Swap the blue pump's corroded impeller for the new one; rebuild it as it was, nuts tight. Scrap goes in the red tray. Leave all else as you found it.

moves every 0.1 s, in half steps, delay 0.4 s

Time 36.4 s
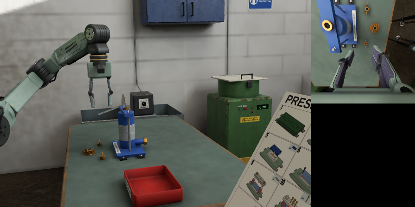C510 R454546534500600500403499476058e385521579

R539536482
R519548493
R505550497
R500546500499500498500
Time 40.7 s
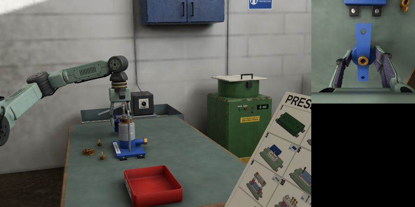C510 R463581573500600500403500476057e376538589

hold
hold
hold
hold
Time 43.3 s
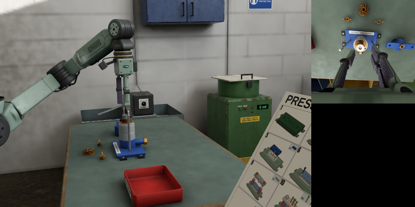C510 R473550525500600501475499597044e406528571

R501500502498498501460
hold
hold
hold
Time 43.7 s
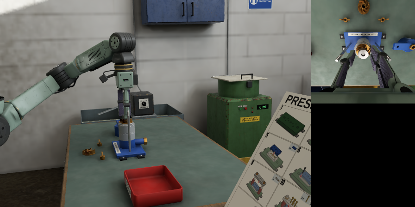C510 R473558524500600500477500597036e404528573

hold
hold
hold
R500498500502454499500
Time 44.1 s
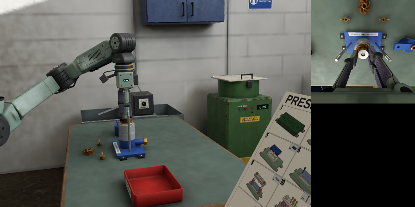C510 R473558524500600499476501597027e404528573

R500498500502408499500
R501498502500388500500
R501498502500390500500e486472493
R501498502500390500500e492482494
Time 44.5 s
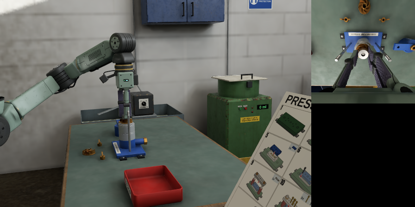C510 R473558524500600499473501596027e403527573

R500498500500396500510e502502499
R500498500501434502506
R500500500501476502500e506508500
hold
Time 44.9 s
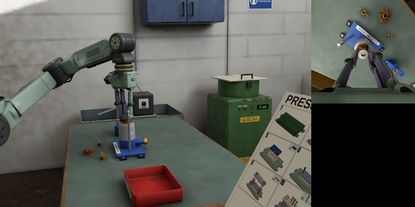C510 R473557524500600499412500547027e400521571

R500500500500508500500
R500500500500546500500
R500500500499588498500
R500502500500606500500
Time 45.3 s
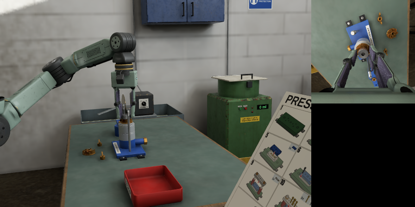C510 R473557524500600500400500509033e401523572

R500500500500610500500e516526504
R500500500500610500500e504506501
R502500499500604500500
R519500501500564500500
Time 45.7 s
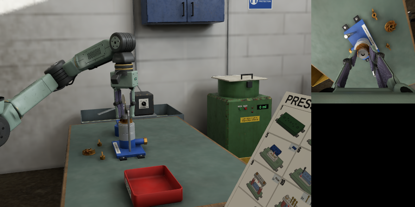C510 R473557524500600499414501551033e404529573

R529502501500524500500
R489500490
R444498482
R447498493
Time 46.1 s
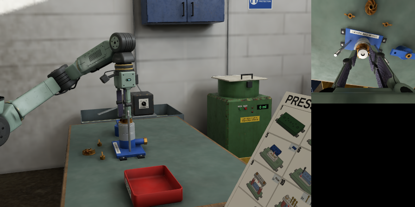C510 R474557524500600499472500596033e407531573

R480498511
R531500523
R565500520
R555500506
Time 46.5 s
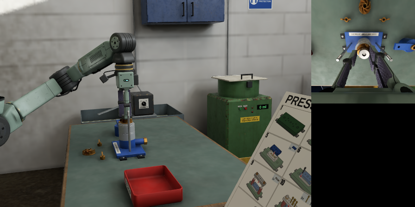C510 R470557523500600500477500597033e404531575

R518502489e511490487
R467500478
R435498480
R447498493
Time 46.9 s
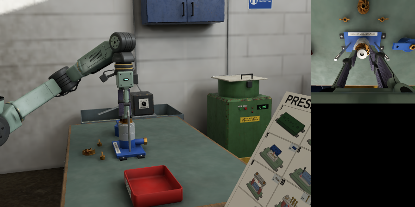C510 R477557526499600499477501597033e409532571

R482498511
R531500523
R563500521
R555500506
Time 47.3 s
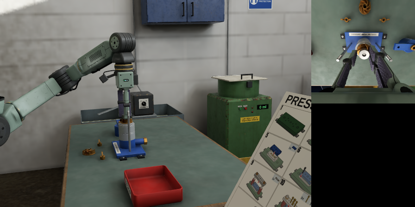C510 R470557523500600500476500597033e403531575

R520500489
R468500479
R435498480
R445498494
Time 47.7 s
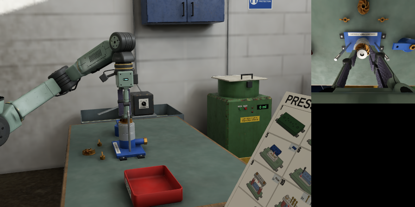C510 R477557526499600499476501597033e408531571

R482498511
R532500521
R565500520
R553502507
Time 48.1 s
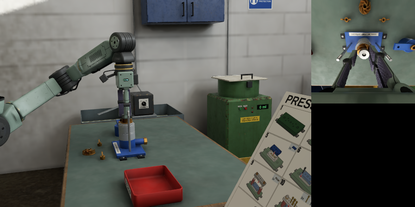C510 R470557523500600500476500597033e404531575

R518502489
R467498478
R435498480
R445498494e459490523
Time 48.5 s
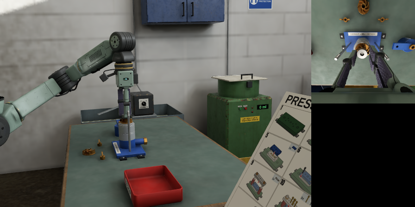C510 R477557526499600499476501597033e408531571

R482498511e470480510
R532500521e497478490
R565500520e526486475
R553500507
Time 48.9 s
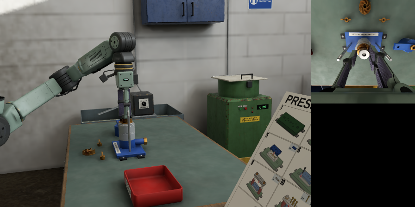C510 R470557523500600500476500597033e403530575

R518500489
R467498478
R435498480
R445498494
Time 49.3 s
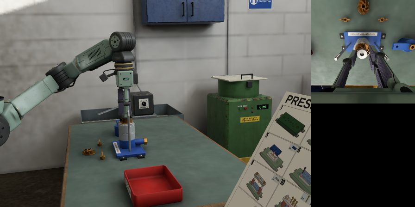C510 R477557526499600499476501597033e406527571

R482500511
R533502522
R565500520
R555500506
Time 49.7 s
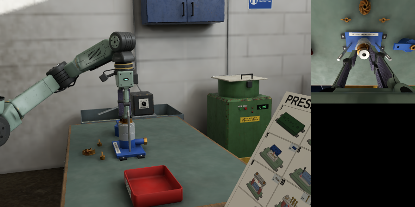C510 R470556523500600500476500597033e401527574

R518500489
R467498478
R435498480
R445498494
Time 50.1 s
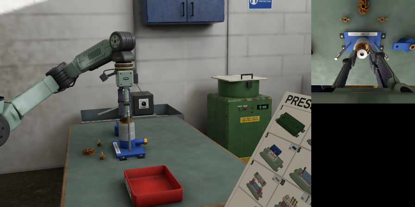C510 R477556526499600499476501597033e407528571

R480498511
R532500521
R565500520
R553502507
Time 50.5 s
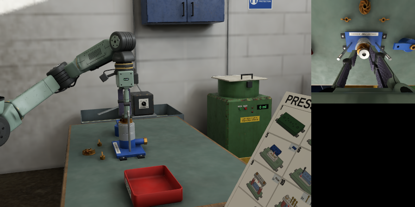C510 R470556523500600500476500597033e401527574

R518502489
R467498478
R434498478e459490523
R445498494
